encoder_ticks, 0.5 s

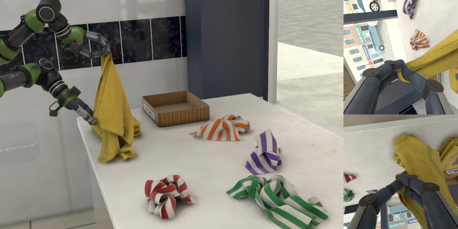R joints -44 -2 94 -48 -91 -33, 489 -10 177, 63 13 -77, -4 99 12, 0, tips 0 -5 146, 12 3 147, -12 6 147. L joints -29 3 123 -22 -105 7, 571 68 403, 91 -2 -41, -39 29 -87, 0, tips 0 6 146, 12 -2 147, -12 -6 147. Torso joints 841. Base. Camera 346 -1485 644, 27 91 -30, 95 -30 -5
1550,2020,3116,1500,1010,1673,0,0,-5,146,12,3,147,-12,6,147,1723,2077,3444,1793,859,2132,0,0,6,146,12,-2,147,-12,-6,147,841,0,0,2048

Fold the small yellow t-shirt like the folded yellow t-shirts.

1609,1961,3206,1466,1081,1492,0,0,22,130,12,-18,135,-12,-14,136,1689,2089,3425,1610,821,1877,0,0,-20,130,12,17,136,-12,15,136,841,0,0,2048
